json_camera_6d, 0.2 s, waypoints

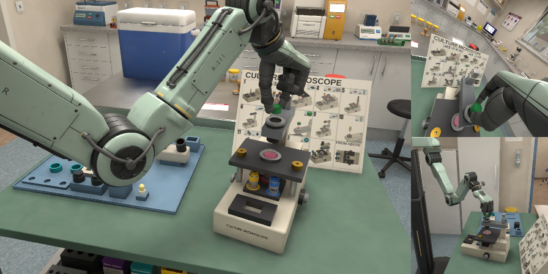R 167 -78 755, 0 87 49, 81 -28 51, 12, tips 20 34 149, 21 75 150, 8 54 75, -13 51 67. Camera 561, 3 -89 -45
{"arm": {"position": [0.167, -0.078, 0.755], "rotation": [-0.581, -0.398, 0.710, 0.814, -0.282, 0.508], "gripper": 0.012, "thumb": [0.020, 0.034, 0.149], "index": [0.021, 0.075, 0.150], "middle": [0.008, 0.054, 0.075], "ring": [-0.013, 0.051, 0.067]}}

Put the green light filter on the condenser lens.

{"arm": {"position": [0.170, -0.068, 0.758], "rotation": [-0.580, -0.395, 0.713, 0.814, -0.284, 0.506], "gripper": 0.000, "thumb": [0.021, 0.044, 0.146], "index": [0.022, 0.065, 0.148], "middle": [0.008, 0.054, 0.075], "ring": [-0.013, 0.050, 0.068]}}
